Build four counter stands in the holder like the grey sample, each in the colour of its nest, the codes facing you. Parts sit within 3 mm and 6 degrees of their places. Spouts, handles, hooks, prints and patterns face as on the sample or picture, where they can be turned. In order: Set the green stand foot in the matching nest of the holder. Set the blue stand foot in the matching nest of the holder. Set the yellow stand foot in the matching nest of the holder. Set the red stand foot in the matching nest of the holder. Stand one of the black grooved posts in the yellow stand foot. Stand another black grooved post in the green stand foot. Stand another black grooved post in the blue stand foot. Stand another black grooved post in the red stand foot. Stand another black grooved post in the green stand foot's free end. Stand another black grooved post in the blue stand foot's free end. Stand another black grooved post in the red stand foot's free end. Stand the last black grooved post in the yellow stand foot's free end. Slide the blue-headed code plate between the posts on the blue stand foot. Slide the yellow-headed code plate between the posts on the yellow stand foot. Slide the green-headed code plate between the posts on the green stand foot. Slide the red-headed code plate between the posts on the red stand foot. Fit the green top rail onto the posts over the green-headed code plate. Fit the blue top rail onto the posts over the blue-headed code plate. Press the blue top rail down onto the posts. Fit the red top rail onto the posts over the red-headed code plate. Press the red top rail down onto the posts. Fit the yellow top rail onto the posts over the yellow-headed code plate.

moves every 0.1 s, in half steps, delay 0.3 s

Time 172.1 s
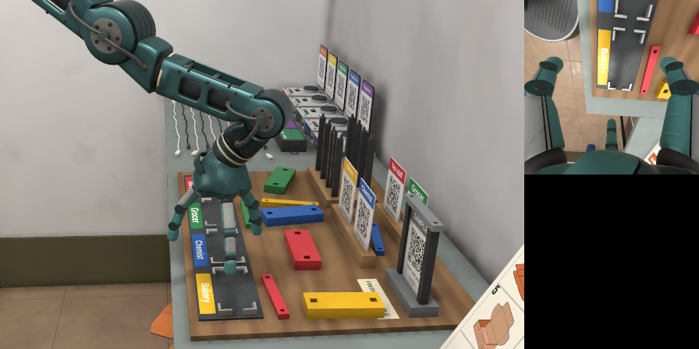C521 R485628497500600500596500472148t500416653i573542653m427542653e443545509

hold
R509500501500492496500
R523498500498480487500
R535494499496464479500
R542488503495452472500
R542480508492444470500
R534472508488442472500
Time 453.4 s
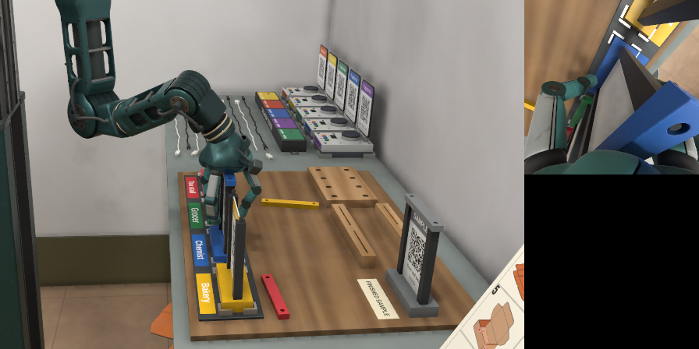C521 R484633540500600500401500486050t500466653i529517653m471517653e417598574

R500450500e504458498
R500454500e503460499
R500462500e500460500
R500462500e500460500
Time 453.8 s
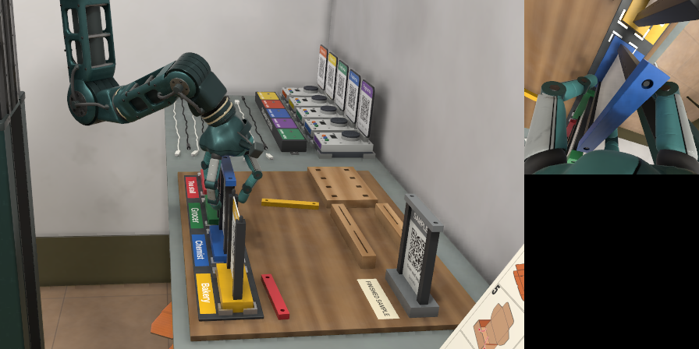C521 R485624540500600500401500486050t500466653i529517653m471517653e417591574

R500460500e500460500
R500464500e499460502
R500476500e495462504
hold
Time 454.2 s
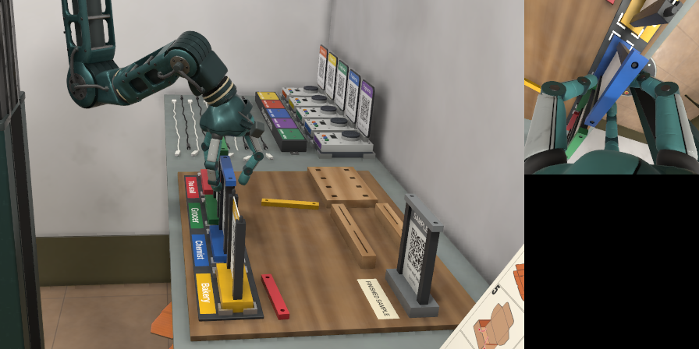C521 R485615540500600500401500486050t500466653i529517653m471517653e418582574

hold
hold
hold
hold
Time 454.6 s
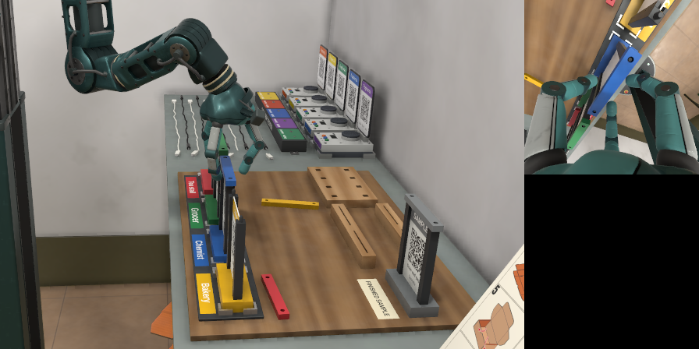C521 R485611540500600500401500486050t500466653i529517653m471517653e417574574

R500480500
R502462497t500503500i497499500m503499500
R514460480t500503499i496498499m504498499
R527470460500494500500t500508498i490494497m510494497
R539482440501476503500t500502500i498499500m502499500
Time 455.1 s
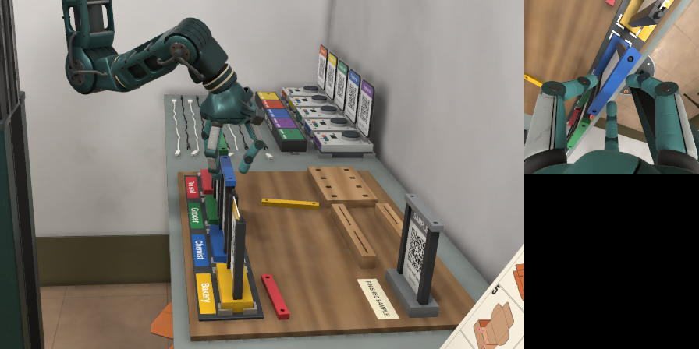C521 R485609540500600500401500486050t500466653i529517653m471517653e417575574

R546492427499456506500t500506499i493496498m507496498
R544498431497442505500t500498501i504502501m496502501
R537500443496438500500
R532500452490438494500
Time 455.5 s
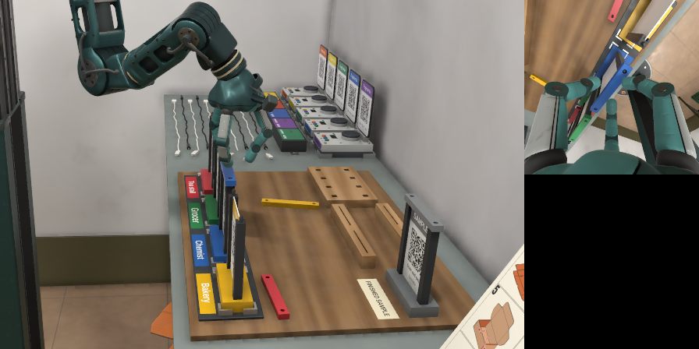C521 R490602532499600500402499478036t500472651i522513651m478513651e427573566

R529500454484440491500i502501501m498501501
R528502456478440490500
R529502454478442490500t500499500
R531502453483448497500
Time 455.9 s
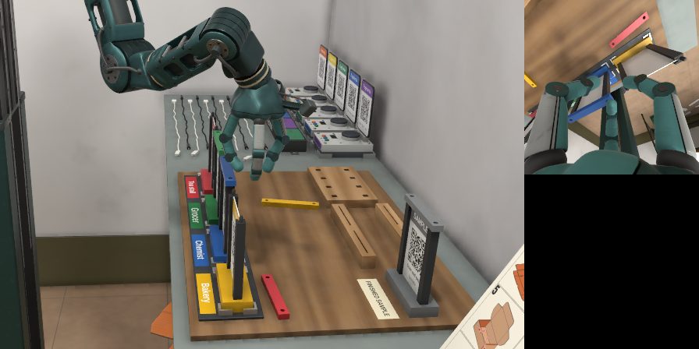C521 R499602518500600495422497438041t500471652i525514652m475514652e439567553

R532502452491458508500
R529502461502472517500
R520502473513486521500
R513500482515494522500
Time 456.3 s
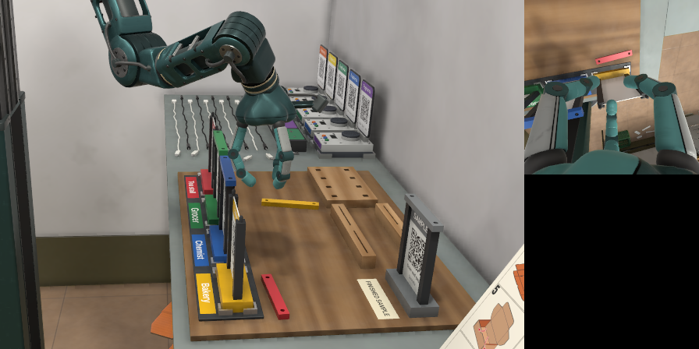C521 R505603508510598483454489412043t500470652i526515652m474515652e445563546

R510500487514498520500
R510500487513500517500
R507500488511500513500
R502500492
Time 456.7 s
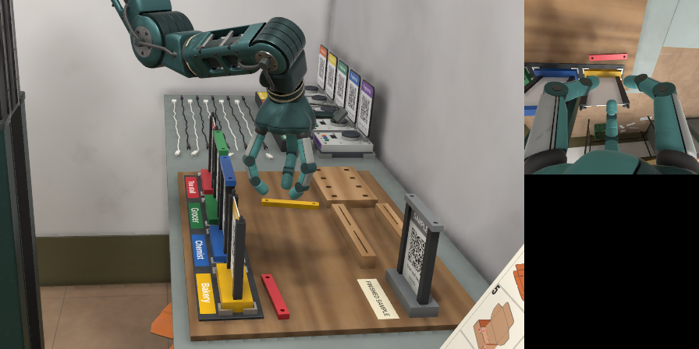C521 R509603501498599490469490406043t500470652i526515652m474515652e457550536

R501500498
hold
hold
R499500502
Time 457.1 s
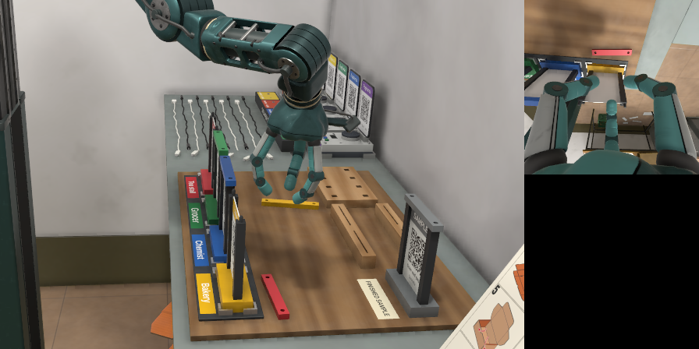C521 R511603499488599498470494405043t500470652i526515652m474515652e464539529

hold
R500504500
R500512500e500510500
R500522500e500524500
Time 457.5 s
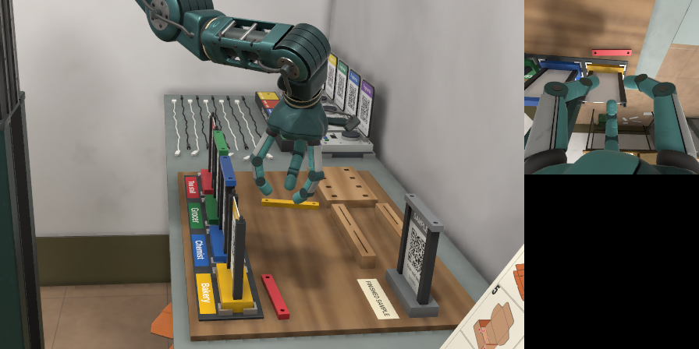C521 R511603499489599497470494405043t500470652i526515652m474515652e464539529

R500534500e500536500
R500544500e501540498
R500552500e503538499
R500548500e503536499
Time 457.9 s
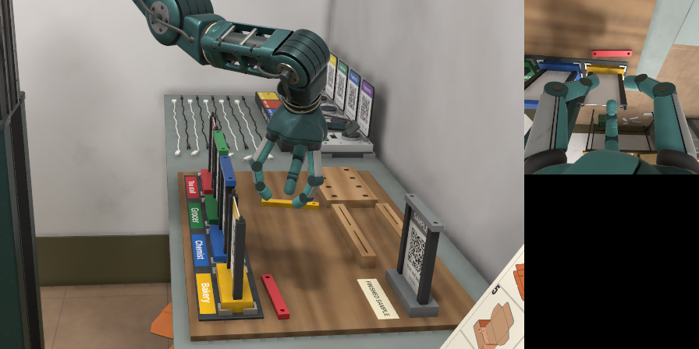C521 R511606499489599497470494405043t500470652i526515652m474515652e464541529

R500538500e500538500
R500536500e500538500
R500536500e500538500
R500538500e500538500
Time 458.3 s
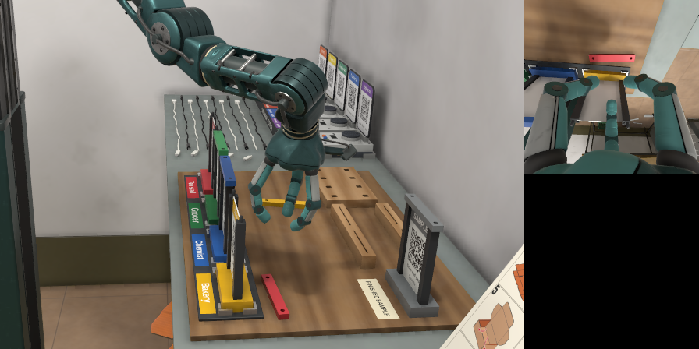C521 R511617499488599498470494405043t500470652i526515652m474515652e465550529

R500536500e500538500
R500536500e500538500
R500536500e500538500
R500538500e500538500
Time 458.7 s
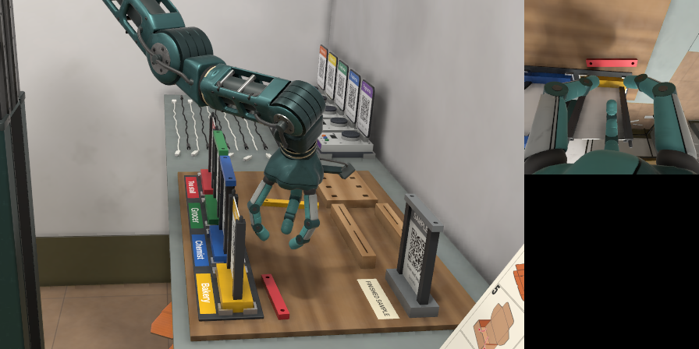C521 R511625499489599497470494405043t500470652i526515652m474515652e465558529

R500538500e500538500
R500536500e500538500
R500534500e500538500
R500536500e500538500
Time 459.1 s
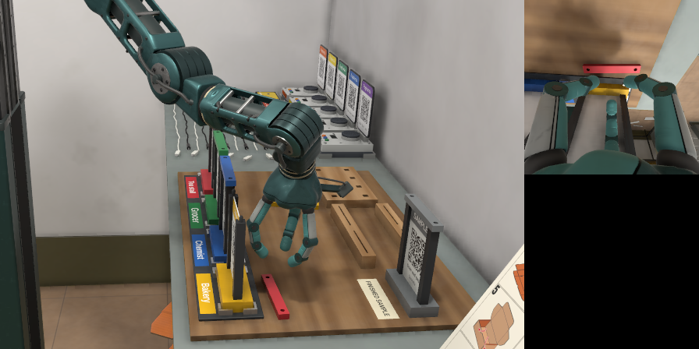C521 R511633499489599497470494405043t500470652i526515652m474515652e465566529

R500536500e500538500
R500530500e500540500
R500520500e499536502
R499510502
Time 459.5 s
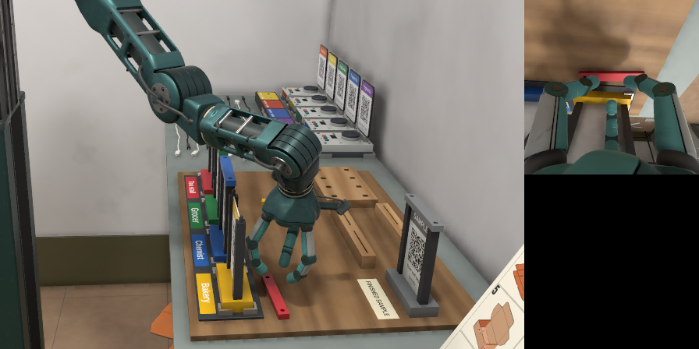C521 R511641499489599497470494405043t500470652i526515652m474515652e464575529

hold
hold
hold
hold
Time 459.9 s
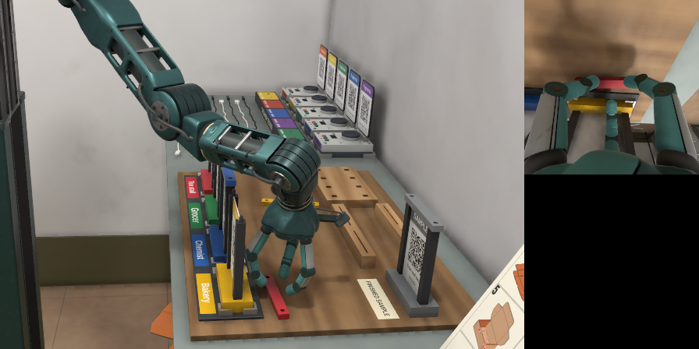C521 R511646499489599497470494405043t500470652i526515652m474515652e464582529

R500512500
R500522500499500502500
R500522500
R503518499t500502500i498499500m502499500
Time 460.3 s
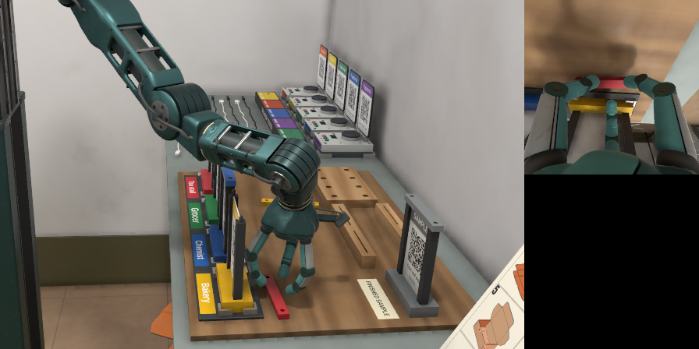C521 R511646499489599497470494405043t500470652i526515652m474515652e464581529

R503514499t500508500i493496500m507496500
R500508500t500511500i490494500m510494500
R500504500t500511500i490494500m510494500
Rt500503499i495497498m505497498
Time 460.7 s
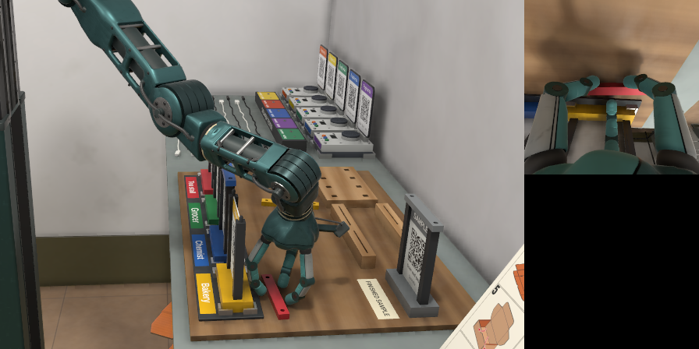C521 R511650499488599497470493405041t500471652i525514652m475514652e465580529

Rt500506497i491495495m509495495
R499504502502500501500t500510494i486492491m515492491
hold
Rt500510496i486492493m515491492
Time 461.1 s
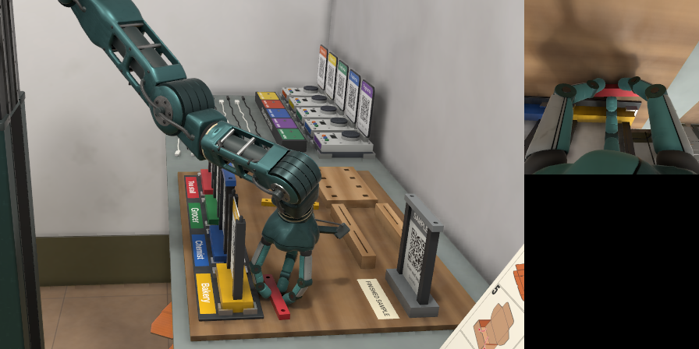C521 R511651499488599497470493405026t500479652i518510653m481511653e466579528

hold
hold
Ri490494495
hold
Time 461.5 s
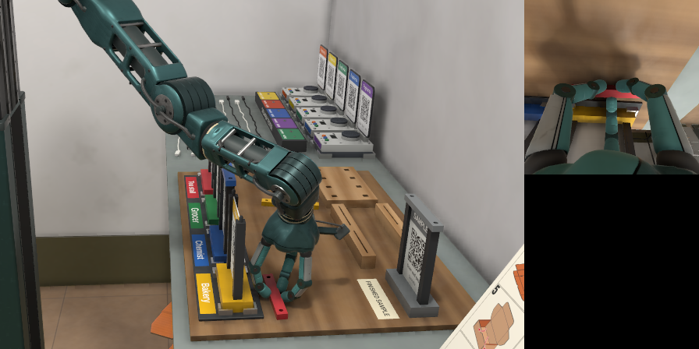C521 R511651499488599498470494405020t500482651i514508650m481511652e466578528

R500500500
R500492500e497496501
R500480500e497484501
R500464500t500506497i493496496m514492493e497472501
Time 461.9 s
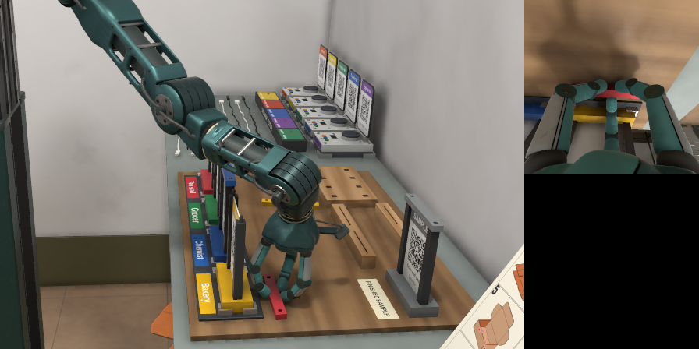C521 R511651499488599497470494405020t500483651i513508650m481511652e466578528

R498452499t500504498i496498498m512493495e496468502
R497456501e496466502
R499458502e499462502
R500460500e500460500
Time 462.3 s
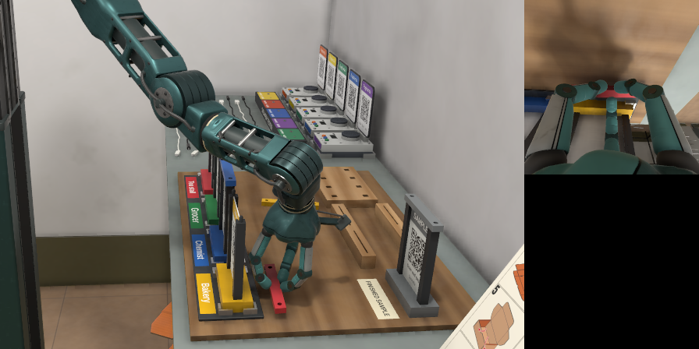C521 R511645499488599498470494405019t500483651i512507650m481511652e466575528

R500464500e500460500
R500462500e500460500
R500460500e500460500
R500462500e500460500
